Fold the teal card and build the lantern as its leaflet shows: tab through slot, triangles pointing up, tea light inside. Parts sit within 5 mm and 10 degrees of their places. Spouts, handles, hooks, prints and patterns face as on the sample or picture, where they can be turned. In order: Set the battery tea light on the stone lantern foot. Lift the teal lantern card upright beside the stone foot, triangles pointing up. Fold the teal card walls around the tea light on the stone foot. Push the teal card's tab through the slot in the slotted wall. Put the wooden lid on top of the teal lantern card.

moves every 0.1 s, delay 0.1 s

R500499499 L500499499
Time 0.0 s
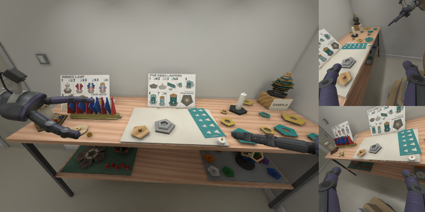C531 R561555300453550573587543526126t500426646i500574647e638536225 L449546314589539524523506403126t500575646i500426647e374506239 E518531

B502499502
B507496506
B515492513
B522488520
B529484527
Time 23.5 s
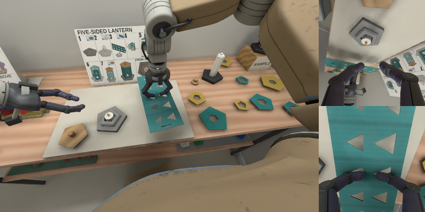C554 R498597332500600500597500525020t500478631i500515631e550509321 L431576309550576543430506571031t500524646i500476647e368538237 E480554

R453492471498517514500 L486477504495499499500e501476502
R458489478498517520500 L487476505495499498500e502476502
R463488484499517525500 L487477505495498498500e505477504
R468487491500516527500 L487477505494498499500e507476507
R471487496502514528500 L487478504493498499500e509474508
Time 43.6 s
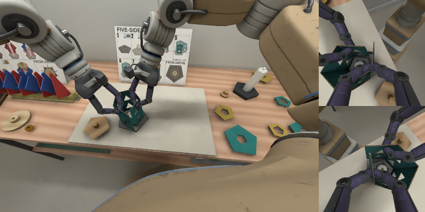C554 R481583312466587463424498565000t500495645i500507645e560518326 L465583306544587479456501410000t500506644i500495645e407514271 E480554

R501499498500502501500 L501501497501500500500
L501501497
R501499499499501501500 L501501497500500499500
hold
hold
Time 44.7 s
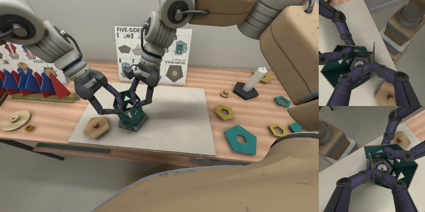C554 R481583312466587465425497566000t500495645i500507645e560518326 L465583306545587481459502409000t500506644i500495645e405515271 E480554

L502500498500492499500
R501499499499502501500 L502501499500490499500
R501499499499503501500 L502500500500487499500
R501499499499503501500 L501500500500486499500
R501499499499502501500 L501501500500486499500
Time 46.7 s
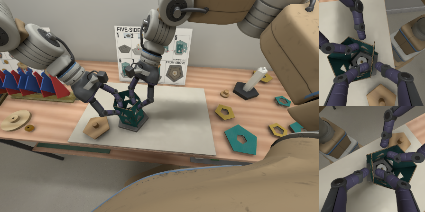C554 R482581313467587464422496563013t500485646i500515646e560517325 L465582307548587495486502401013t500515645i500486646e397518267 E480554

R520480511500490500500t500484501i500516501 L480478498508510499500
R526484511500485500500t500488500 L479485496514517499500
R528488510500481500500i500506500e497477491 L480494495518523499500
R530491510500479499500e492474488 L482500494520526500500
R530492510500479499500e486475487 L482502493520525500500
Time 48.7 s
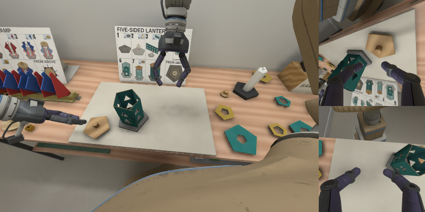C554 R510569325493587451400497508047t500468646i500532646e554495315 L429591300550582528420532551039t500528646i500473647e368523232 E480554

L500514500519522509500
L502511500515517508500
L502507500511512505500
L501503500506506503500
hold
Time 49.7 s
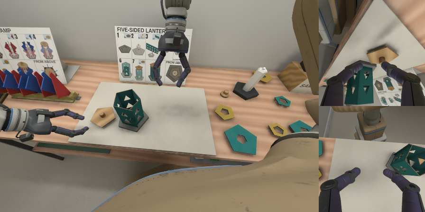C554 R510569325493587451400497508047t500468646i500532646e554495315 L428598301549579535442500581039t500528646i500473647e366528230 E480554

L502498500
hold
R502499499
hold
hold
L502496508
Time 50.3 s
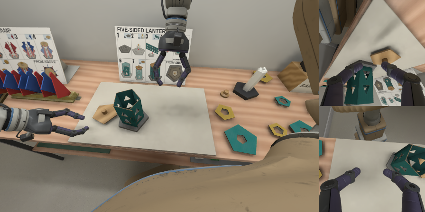C554 R510569325493587451400497508047t500468646i500532646e554495315 L429598301549579535442500581039t500528646i500473647e366528230 E480554

L503493519501501499500
L506493532501502498500e512495528
L508495538502502498500
L509501532502502498500
L508507519502502498500
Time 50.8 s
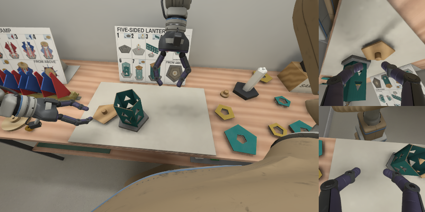C554 R510569325493587452400497508047t500468646i500532646e554495315 L430596312552578535444500583039t500528646i500473647e370526239 E480554

L505506508
hold
hold
hold
hold
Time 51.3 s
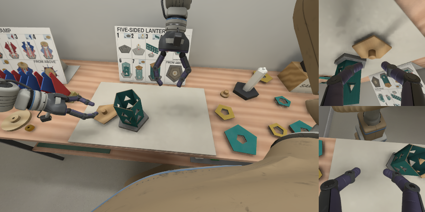C554 R510569325493587452400497508047t500468646i500532646e554495315 L432599318554576535445500584039t500528646i500473647e372528244 E480554

hold
hold
L500498499
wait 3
L505506502t500497499i500504499
L509514505t500492498i500511497
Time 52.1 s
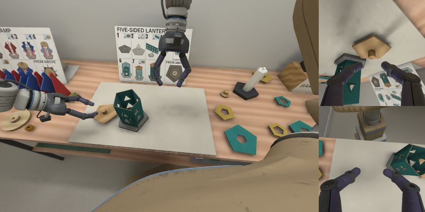C554 R510569325493587451400497508047t500468646i500532646e554495315 L432599318554576535445500584039t500528646i500473647e372528243 E480554

L511519507t500496499i500505499
L511519507t500493498i500510497
L510516505t500502501i500496501
L508512504t500503501
L506506502
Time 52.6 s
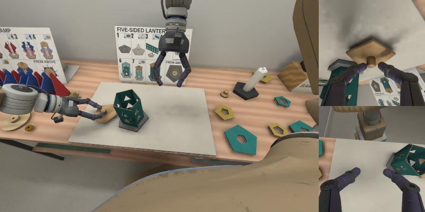C554 R510569325493587451400497507047t500468646i500532646e554495315 L436608321554576535445500584022t500521645i500482645e375533249 E480554

hold
hold
Lt500496500i500504500
hold
Lt500496500
Lt500496500i500504500
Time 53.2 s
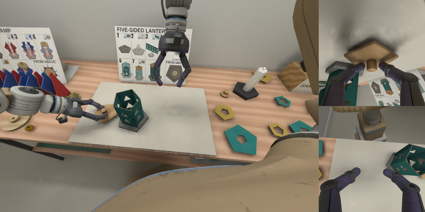C554 R510569325493587451400497508047t500468646i500532646e554495315 L438609322554576535445500584027t500522646i500479646e376535250 E480554

Lt500496500
Lt500496500i500504500
Lt500496500i500504500
Lt500498499i500503499
Lt500492497i500512496
Lt500487494i500521491
Lt500485494i500523490
Lt500484494
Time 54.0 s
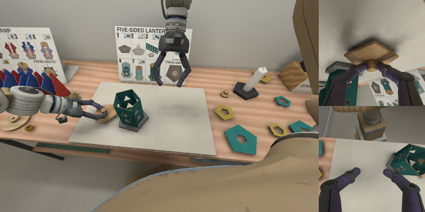C554 R510569325493587451400497508047t500468646i500532646e554495315 L438609322554576535445500584016t500516645i500484646e376535250 E480554

Li500522490
hold
hold
L501489499
L501479499
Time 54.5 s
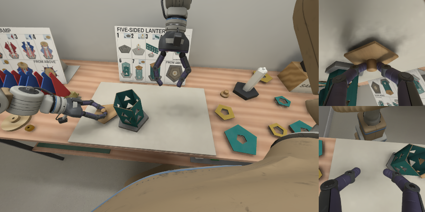C554 R510569325493587451400497508047t500468646i500532646e554495315 L438609322554576535445500584015t500516646i500484646e376535250 E480554

L501468499500499500500
L501461499500497500500e498478495
L501454499500496500500e499475494
L502448498500495500500e502471494
L505446498500495500500e503473495
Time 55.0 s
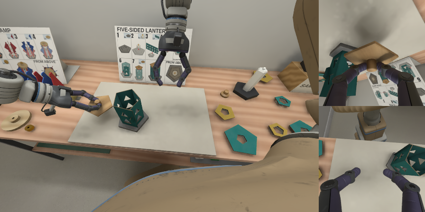C554 R510569325493587451400497508047t500468646i500532646e554495315 L437591322552576538441500581015t500516646i500484646e375526247 E480554

L511448497500495500500e506474498
L524456495500495500500
L536465493500494500500
L546480491500495500500
L550492491500496500500
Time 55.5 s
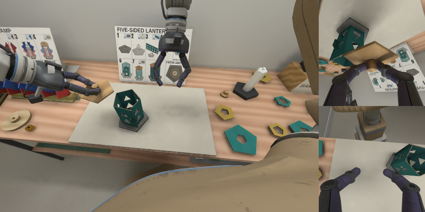C554 R510569325493587451400497507047t500468646i500532646e554495315 L448569320548576543433500575015t500516646i500484646e378513247 E480554

L550499491500496500500
L543502491500497500500
L532505493e519496517
L522506495e514498512
L511504497500500499500
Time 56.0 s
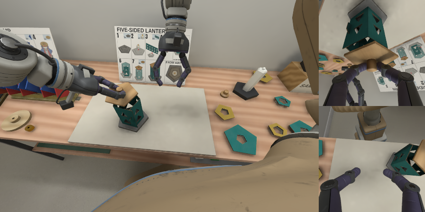C554 R510569325493587451400497507047t500468646i500532646e554495315 L468570316546577545430499571015t500516646i500484646e389508257 E480554

hold
hold
hold
hold
hold
L500503498500499500500
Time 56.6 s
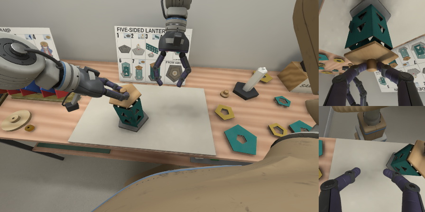C554 R510569325493587451400497508047t500468646i500532646e554495315 L470571316546576545430500571015t500516646i500484646e391508259 E480554

L501507498
L501508498500499501500
L500507499
L500505499
L500504499
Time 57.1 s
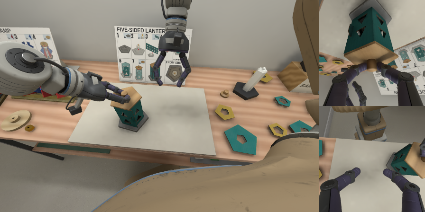C554 R510569325493587451400497508047t500468646i500532646e554495315 L470575316545577546429500570015t500516646i500484646e391510260 E480554

hold
L501500498
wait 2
Lt500488495i500517493
Lt500496498i500506498
Lt500501500i500499500
Lt500503500i500497500
Lt500505500i500495500
Lt500507500i500493500
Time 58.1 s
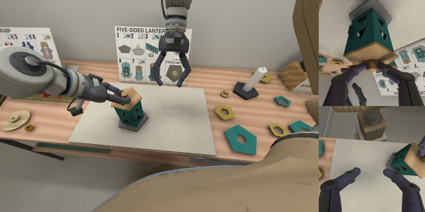C554 R510569325493587451400497508047t500468646i500532646e554495315 L471576316545577546429500570020t500519646i500482646e391510260 E480554

Lt500506500i500495500
Lt500505500
hold
L500498499i500499501
L500496499
L498489497i500499500
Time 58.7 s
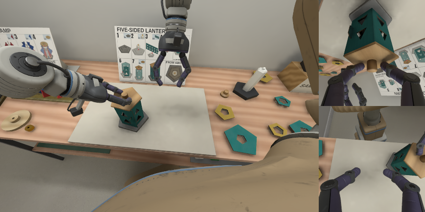C554 R510569325493587451400497507047t500468646i500532646e554495315 L471576316545577546429500570033t500526646i500477646e391511260 E480554

L495481493t500504500i500495500
L491473489t500508501i500491500
L488467485t500508500i500491500
L485462483t500505500
L484461482
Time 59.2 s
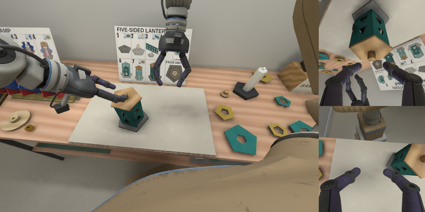C554 R510569325493587451400497508047t500468646i500532646e554495315 L468568313545576546429499570044t500531646i500470647e388505254 E480554

L487468485e491486477
L491478490e495490484
L496488495
hold
L501498499
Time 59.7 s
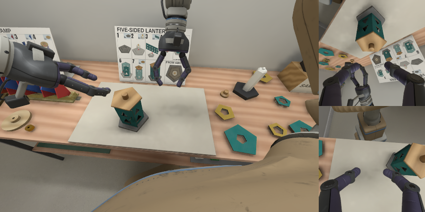C554 R510569325493587451400497508047t500468646i500532646e554495315 L461552306545576546429499570052t500535646i500466647e383499244 E480554

hold
hold
hold
hold
hold
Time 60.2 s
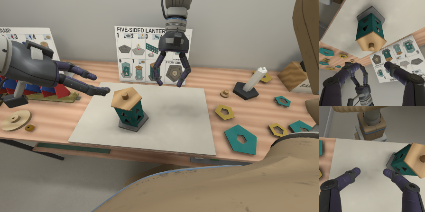C554 R510569325493587451400497508047t500468646i500532646e554495315 L461552306545577546429500570052t500535646i500466647e384499244 E480554

hold
hold
hold
hold
hold
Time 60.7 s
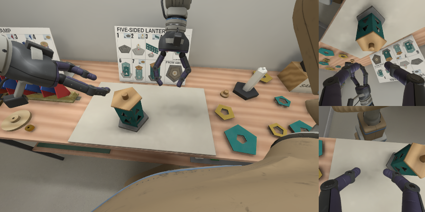C554 R510569325493587451400497508047t500468646i500532646e554495315 L461552306545577546429500570052t500535646i500466647e384499244 E480554

done
